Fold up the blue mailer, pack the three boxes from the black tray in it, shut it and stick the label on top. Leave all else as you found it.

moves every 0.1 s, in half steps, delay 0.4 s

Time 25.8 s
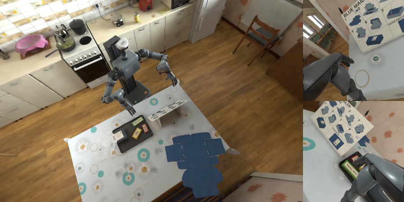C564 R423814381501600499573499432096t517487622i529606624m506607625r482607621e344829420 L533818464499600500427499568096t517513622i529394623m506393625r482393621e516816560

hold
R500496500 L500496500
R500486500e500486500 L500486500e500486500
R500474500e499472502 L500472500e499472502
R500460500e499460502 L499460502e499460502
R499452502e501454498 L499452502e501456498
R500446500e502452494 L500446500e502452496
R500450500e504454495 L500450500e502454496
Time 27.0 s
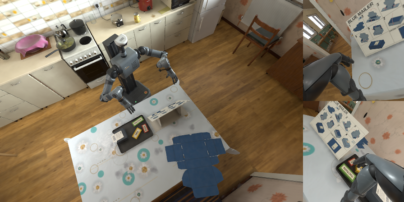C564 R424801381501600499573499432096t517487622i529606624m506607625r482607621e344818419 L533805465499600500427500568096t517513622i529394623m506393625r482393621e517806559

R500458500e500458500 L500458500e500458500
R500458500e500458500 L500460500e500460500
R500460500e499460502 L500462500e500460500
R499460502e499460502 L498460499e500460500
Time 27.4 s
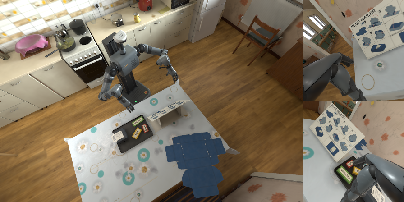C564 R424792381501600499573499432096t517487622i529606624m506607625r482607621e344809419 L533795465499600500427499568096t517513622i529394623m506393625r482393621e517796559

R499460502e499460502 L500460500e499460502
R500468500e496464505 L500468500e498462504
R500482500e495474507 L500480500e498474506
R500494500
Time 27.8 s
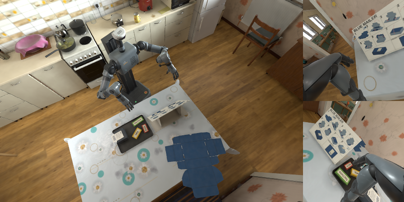C564 R424784381501600499573499432096t517487622i529606624m506607625r482607621e344800419 L533788464499600500427499568096t517513622i529394623m506393625r482393621e517787559

hold
hold
hold
hold
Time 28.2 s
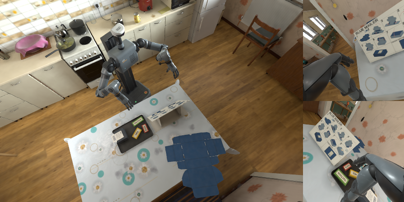C564 R423778382501600499573499432096t517487622i529606623m506607625r482607621e344793420 L533781464499600500427500568096t517513622i529394623m506393625r482393621e516779560

B500500501
B499500505
B497500512
L499500502 B495500521
L500500504 B493500529
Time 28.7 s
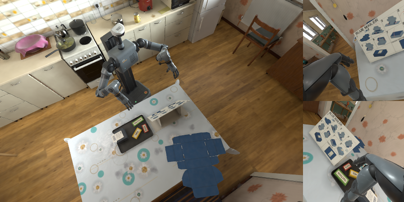C564 R424778381501600499573499432096t517487622i529606623m506607625r482607621e344792420 L533781464499600500427499568096t517513622i529394623m506393625r482393621e516779560

R501498503 B491500535
B490500542
L499498502 B488499548
R501498503 B487499553
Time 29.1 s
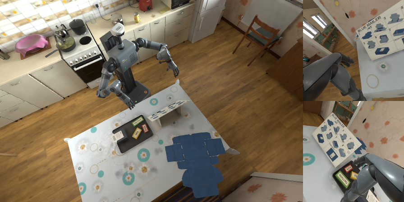C564 R428778383501600499576499435096t517487622i529606623m506607625r482607621e346792419 L534781471499600500424499565096t517513622i529394623m506393625r482393621e514779564

R501498503 B485499558
B484499562
L499500502 B483499568
B482499573
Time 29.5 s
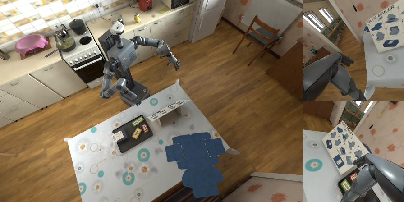C564 R444778392501600500584499446096t517487622i529606623m506607625r482607621e356792417 L537781493499600500416499555096t517513622i529394623m506393625r482393621e506779581

B481499577
L499498502 B480498580
R499498502 B479498583
B479498583
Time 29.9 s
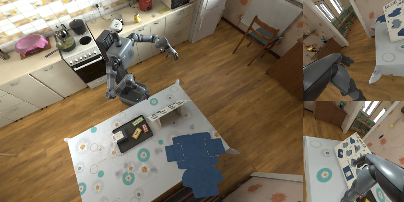C564 R461778406501600500592499460096t517487622i529606623m506607625r482607621e373792415 L536781521499600500408499540096t517513622i529394623m506393625r482393621e488779605

B479498582
B479498584
B479498584
R500500500 B479498583
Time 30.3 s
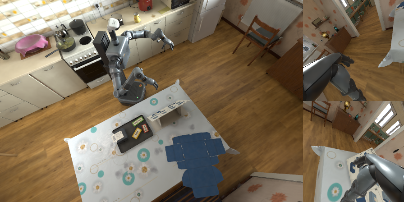C564 R483777434501600500599499487096t517487622i529606623m506607625r482607621e393792418 L525781565499600500401499514096t517513622i529394623m506393625r482393621e460779630

B479498581
B480498578
B481498575
B482498573
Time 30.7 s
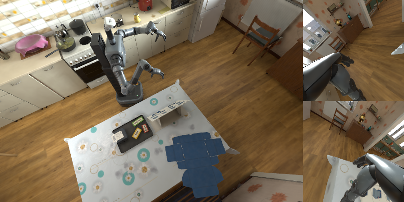C564 R496777460501600500600499509096t517487622i529606623m506607625r482607621e414792426 L507781597499600499400499492096t517513622i529394623m506393625r482393621e425779648

B483498569
B484498564
B485499560
R499500497 B486499555
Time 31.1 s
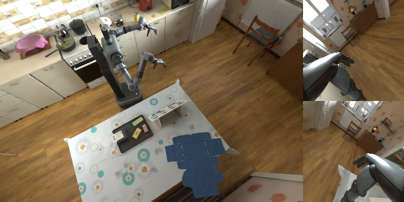C564 R502778495501600500594499535096t517487622i529606623m506607625r482607621e430792439 L476781630500600499406499465096t517513622i529394623m506393625r482393621e388779657

L501500498 B487499550
R501500498 B489499544
B491499537
L503500499 B493499531
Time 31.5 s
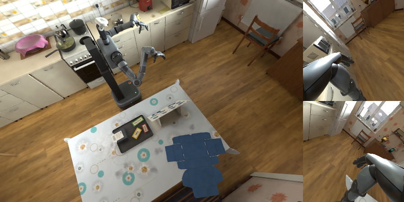C564 R501777520501600500585499552096t517487622i529606623m506607625r482607621e442792452 L450781648500600499415500448096t517513622i529394623m506393625r482393621e357779657

B494499524
R501500498 L503500499 B496499516
R500500496 L503500499 B498499509
hold
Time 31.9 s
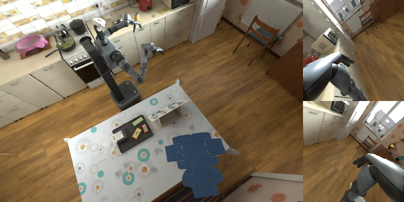C564 R497777536501600500578499563096t517487622i529606623m506607625r482607621e448792461 L431781656500600499422500438096t517513622i529394623m506393625r482393621e336779653

B503499500
B507499498
B511499496
B514499496
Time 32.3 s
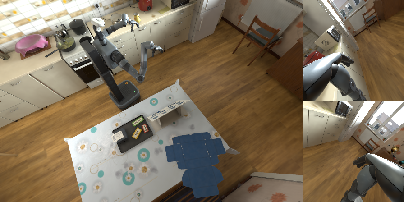C564 R496777541501600500575499566096t517487622i529606623m506607625r482607621e449792465 L425781658500600499424500434096t517513622i529394623m506393625r482393621e328779651

B518499496
B521499496
B525499494
B529499493
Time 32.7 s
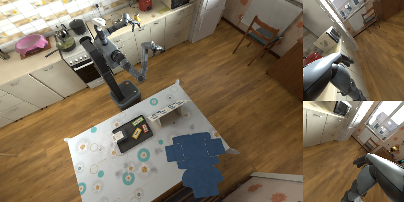C564 R499777540501600501576499565096t517487622i529606623m506607625r482607621e450792466 L429781659500600499423500436096t517513622i529394623m506393625r482393621e332779653

B532500493
B535500493
B538500490
B541500487
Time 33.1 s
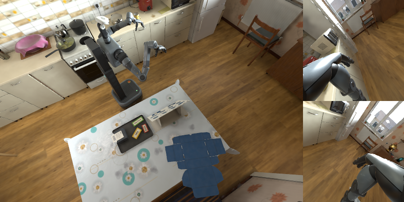C564 R506777541501600501578499562096t517487622i529606623m506607625r482607621e455792468 L441781663500600499421500438096t517513622i529394623m506393625r482393621e343779660

B545500485
B547500484
B551500481
B553500480
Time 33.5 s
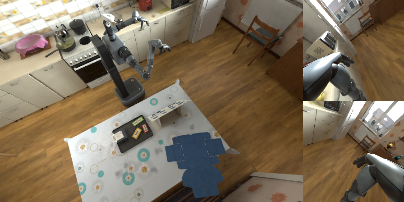C564 R519777545501600500581499559096t517487622i529606623m506607625r482607621e464792473 L459781669500600499419500442096t517513622i529394623m506393625r482393621e360779669

L503500499 B555499478
B558499476
R501500498 B561499475
B563499474
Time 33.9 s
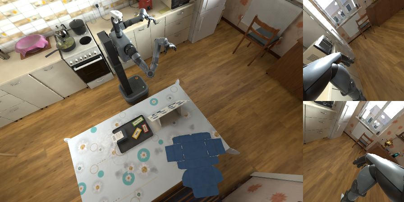C564 R534777548501600500584499555096t517487622i529606623m506607625r482607621e477792480 L480781675500600499416500446096t517513622i529394623m506393625r482393621e383779681

B564499473
B566499471
B569499470
B569498469
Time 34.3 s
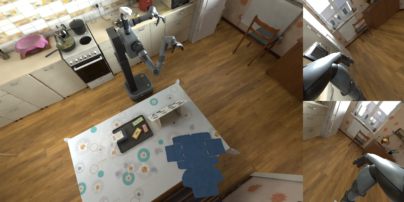C564 R557777550501600500588499548096t517487622i529606623m506607625r482607621e493792487 L514781681500600499412500453096t517513622i529394623m506393625r482393621e414779694

B571498469
B573498469
B574498469
B574498468
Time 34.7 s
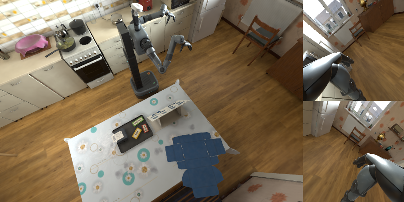C564 R581777551501600500592499540096t517487622i529606623m506607625r482607621e511792493 L549781684500600499408500461096t517513622i529394623m506393625r482393621e450779706

B575498468
B575498468
B577497467
B577497467
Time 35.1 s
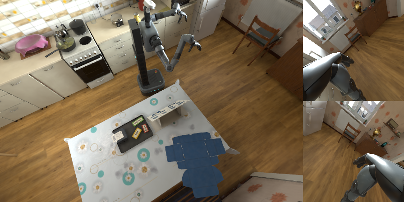C564 R607777548501600500595499531096t517487622i529606623m506607625r482607621e532792497 L588781684500600499405499470096t517513622i529394623m506393625r482393621e492779715

B576498468
B577498469
B575498468
B576497467
